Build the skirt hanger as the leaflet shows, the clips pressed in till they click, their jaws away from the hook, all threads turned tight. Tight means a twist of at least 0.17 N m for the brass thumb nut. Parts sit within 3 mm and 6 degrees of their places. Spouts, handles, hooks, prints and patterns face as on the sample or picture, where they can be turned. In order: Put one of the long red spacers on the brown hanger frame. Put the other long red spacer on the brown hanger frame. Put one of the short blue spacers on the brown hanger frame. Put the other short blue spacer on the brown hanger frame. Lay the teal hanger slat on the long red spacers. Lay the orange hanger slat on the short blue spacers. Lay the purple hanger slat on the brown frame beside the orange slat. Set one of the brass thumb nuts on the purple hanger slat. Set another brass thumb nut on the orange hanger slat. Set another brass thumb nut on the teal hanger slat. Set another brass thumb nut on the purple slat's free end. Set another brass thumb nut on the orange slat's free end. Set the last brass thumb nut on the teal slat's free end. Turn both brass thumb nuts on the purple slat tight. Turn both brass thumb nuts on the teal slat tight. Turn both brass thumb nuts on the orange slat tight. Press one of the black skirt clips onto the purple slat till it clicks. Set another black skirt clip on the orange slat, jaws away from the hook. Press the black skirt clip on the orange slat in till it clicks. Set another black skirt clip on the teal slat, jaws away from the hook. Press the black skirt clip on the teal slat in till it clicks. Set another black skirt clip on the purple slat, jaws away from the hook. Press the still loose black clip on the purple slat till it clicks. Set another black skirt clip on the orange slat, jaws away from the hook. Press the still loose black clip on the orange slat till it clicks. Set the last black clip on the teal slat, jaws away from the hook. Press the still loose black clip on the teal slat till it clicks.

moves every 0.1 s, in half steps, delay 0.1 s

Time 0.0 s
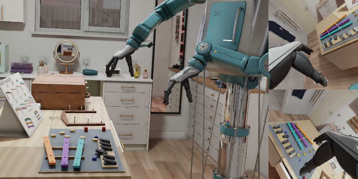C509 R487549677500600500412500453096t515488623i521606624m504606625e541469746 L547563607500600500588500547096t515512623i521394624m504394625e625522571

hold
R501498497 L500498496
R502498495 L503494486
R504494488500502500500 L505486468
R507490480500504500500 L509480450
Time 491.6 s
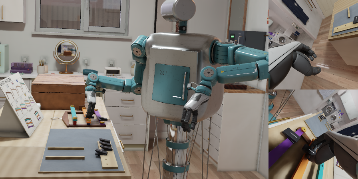C509 R441619762479597492522496403018t514530624i523563625m506563625e511578801 L559589603500600500559500581034t515478624i523428625m507428625e645525619

hold
hold
R502504499503500497500t503523493i499488497m499489496
R504500499505500496500
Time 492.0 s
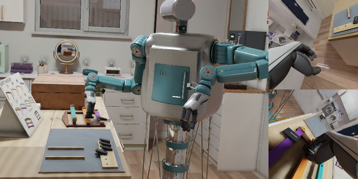C509 R441619762479597492522497403018t514530624i523562625m507563625e511578801 L559588603500600500559500581034t515478624i523428625m507428625e645524619

R504498499
R502494499t503521493i498490496m500490496
Rt503518495i498493497m500492497
R500496500t503515496i499494498m500494498
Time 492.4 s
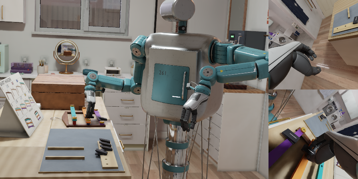C509 R441619762480598494522498402018t513529624i524562625m507563625e510578802 L559588603500600500559500581034t515478624i523428625m507428625e645524619

Rt503513496i499494498
hold
hold
R500504500t502517495i499492498m499493497
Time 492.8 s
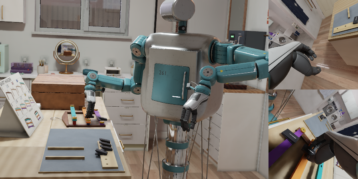C509 R441618762480598494522498402019t514529624i524562625m507563625e510578802 L559588603500600500559500581034t515478624i523428625m507428625e645524619

R500508500t503519494i498491497m499491496
R503508501t503521494i498490497
hold
hold
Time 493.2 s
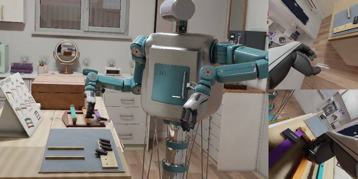C509 R441619762480598494522498402019t514529624i523562625m506563625e510578802 L559588603500600500559500581034t515478624i523428625m507428625e645524619

R500502500
hold
Rt501510498i500495499m500496499
Rt499500500i500499500m500499500
Rt500499500i500501500m500501500
Rt500499500i500502500m500502500
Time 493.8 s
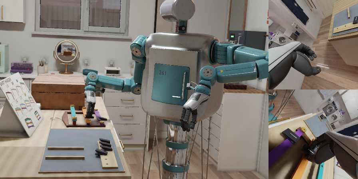C509 R441619762480598494522498402020t513528625i524562626m506563625e510578802 L559588603500600500559500581034t515478624i523428625m507428625e645524619

Rt501499500i500503500m500502500
Rt501498500i500503500m500503500
Rt501494500i500508500m500507500
Rt501495500i500509500
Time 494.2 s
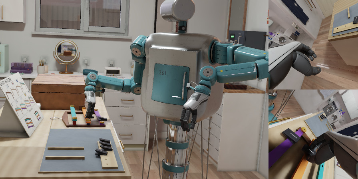C509 R441619762480598494522498402024t514526625i524565625m506566625e510578802 L559588603500600500559500581034t515478624i523428625m507428625e645524619

Rt501497500i500508500
Ri500503500
Ri500499500
hold
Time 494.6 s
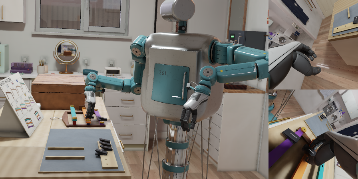C509 R441619762480598494522498402036t515521625i524574625m506572625e510578801 L559588603500600500559500581034t515478624i523428625m507428625e645524619

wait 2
R500496500
R500486500
R500478500501500497500
R501474497
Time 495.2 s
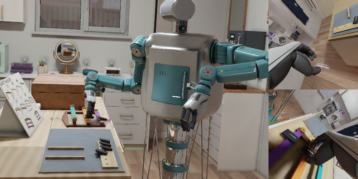C509 R441618762480598494522498402036t515521625i524572625m506572625e510578802 L559588603500600500559500581034t515478624i523428625m507428625e645524619

R502478493502500493500
R503488486503500486500
R502498478506500481500
R502502476507500478500
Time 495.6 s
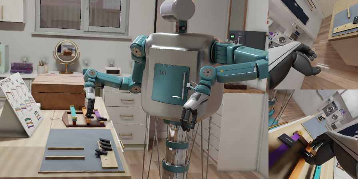C509 R442614760486599495522499402036t515521625i524572625m506572625e507576803 L559588603500600500559500581034t515478624i523428625m507428625e645524619

R500502478507500480500
R503500486505500485500
R502500493
R500500496
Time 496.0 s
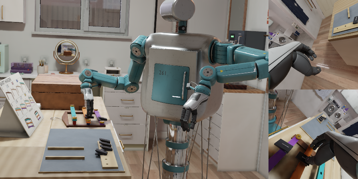C509 R443614756499600500522501402036t515521625i524572625m506572625e500576802 L559588603500600500559500581034t515478624i523428625m507428625e645524619

R499502498499500498500
R500500500
hold
hold
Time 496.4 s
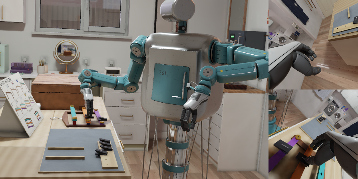C509 R443614756501600500522500402036t515521625i524572625m506572625e499576802 L559588603500600500559500581034t515478624i523428625m507428625e645524619

hold
R499508503
R497514503
R499516503
R499516503
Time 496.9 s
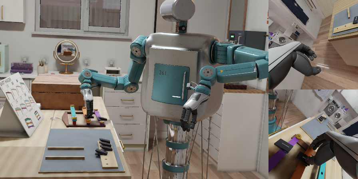C509 R443615756501600500522500402035t515521625i524572625m506572625e499576802 L559588603500600500559500581034t515478624i523428625m507428625e645524619

R499522503
R499528503
R500532504
R498538505
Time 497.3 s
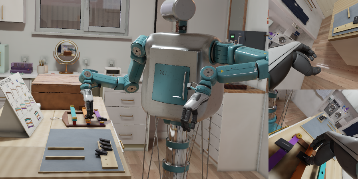C509 R443616756500600501522501402034t515522624i524572625m506572625e499576802 L559588603500600500559500581034t515478624i523428625m507428625e645524619

R498544505
R498550505
R494504500499500498500t501496502i500501500m500501500
Rt501494503
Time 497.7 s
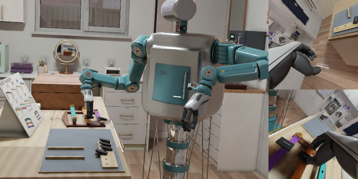C509 R442616757498600503521504402032t514525623i524572625m506572625e499576802 L560588603499600500559500581034t515478624i523428625m507428625e645524619

hold
hold
Rt498496500
R498506501t499496500
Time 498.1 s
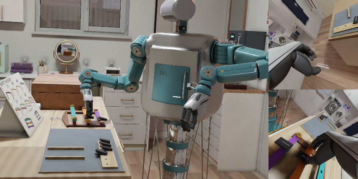C509 R442616757498600503522503402036t516522625i524573625m506573625e499576803 L559588603500600500559500581034t515478624i523428625m507428625e645524619

R498504501t499496500
R501502502
R501500502
R501506502t499496500
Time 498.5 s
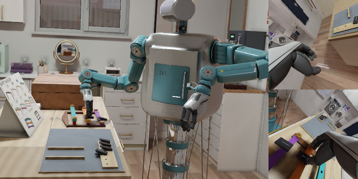C509 R442616757499600502522503402037t515521625i524573625m506573625e499576803 L559588603500600500559500581034t515478624i523428625m507428625e645524619

R501518502495500498500t499497500
R503520501t499498500
R503512501
R500502500497500497500
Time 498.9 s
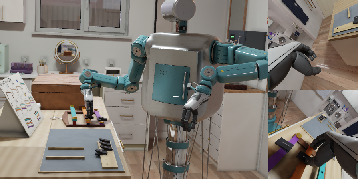C509 R443616757499600501522501402039t513518624i524573625m506573625e499576802 L559588603500600500559500581034t515478624i523428625m507428625e645524619

R500490500t501500501
R500486500t502500501
Rt501502500
hold
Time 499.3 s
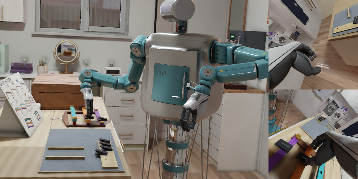C509 R443614757500600500521500402039t515518625i524573625m506573625e499576803 L559588603500600500559500581034t515478624i523428625m507428625e645524619

hold
Rt500502500
Rt500505499i500498499m500498499
Rt500501500i500499500m500499500
R499498498
R500490500t500499500
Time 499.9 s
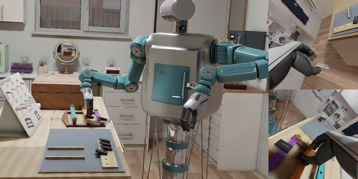C509 R443614757500600499522499402034t515523624i524572625m506572625e499575803 L559588603500600500559500581034t515478624i523428625m507428625e645524619

R500480500
R502464495
R503452486
R507456467501502502500
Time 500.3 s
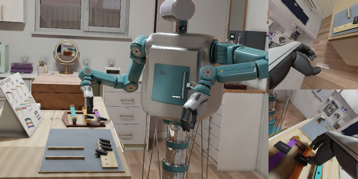C509 R443610756500600499522499402035t515522624i524572625m506572625e498575804 L559588603500600500559500581034t515478624i523428625m507428625e645524619

R510470447499504503500
R516486423499506503500
R520496405499508503500e492526462
R522500393500510504500e489530453
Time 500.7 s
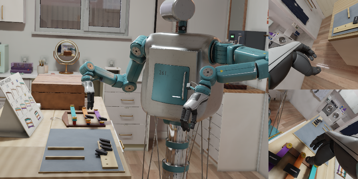C509 R445603746499600500519500402035t515522624i524572625m506572625e496576802 L559588603500600500559500581034t515478624i523428625m507428625e645524619

R522502389500510504500e485530450
R524502386500510504500e482528447
R524502386498508505500e479528439
R524502388498508505500e481528432
